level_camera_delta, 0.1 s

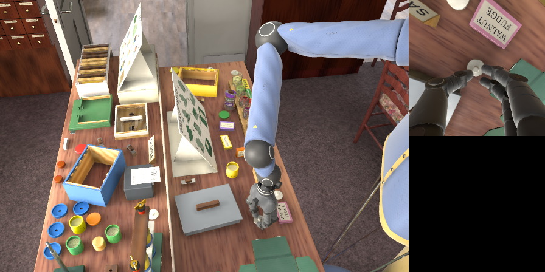R 206 1141 687, 0 100 0, 60 0 -80, 15, tips 0 -19 177, 15 18 178, -15 18 178. Base. Camera 1956, 0 72 70, 100 0 0

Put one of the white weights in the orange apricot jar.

R500509501500500500501t500500500i500500500m500500499 B500500500
